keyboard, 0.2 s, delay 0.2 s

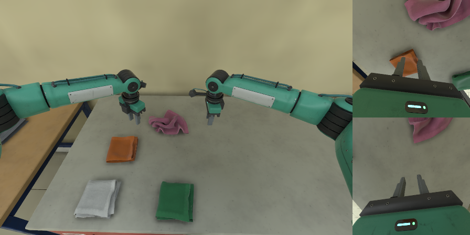R 156 540 507, 0 100 0, 0 0 100, 32. L -196 538 504, -8 100 -1, 82 6 -57, 34. Base. Head 0 46. Camera 1482, 0 72 69, 100 0 0

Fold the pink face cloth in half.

R> a8 f2 w5 L> d8 f2 w7 e7 l1
